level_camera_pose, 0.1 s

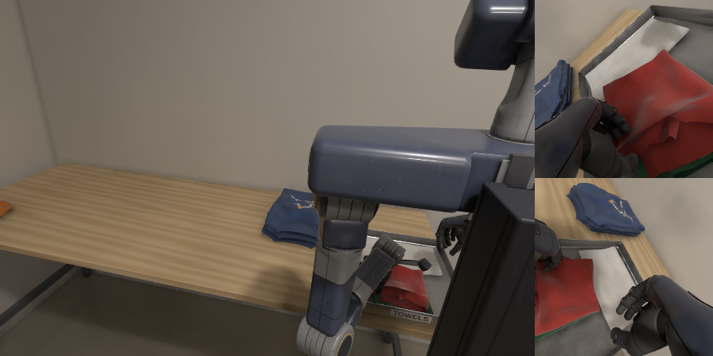R 573 566 818, 0 100 0, -40 0 92, 19, tips 15 30 124, 21 64 125, 4 64 125, -13 64 122, -28 65 109. L 376 700 798, 0 100 1, -27 1 -96, 30, tips 15 -25 124, 21 -70 125, 4 -69 125, -12 -69 121, -28 -73 109. Base. Camera 734, 1 40 92, 100 -4 0
R643642455500600500460500592019t500500500i500500500m500500500r500500500l500500500 L594675449500600501473501404030t500500500i500500500m500500500r500500500l500500500 B500500500

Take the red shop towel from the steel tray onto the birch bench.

R643642454500600500460500592019t499499500m500499500 L594675449500600501473501404023t500497500i500504500m500505500r500505500l500505500
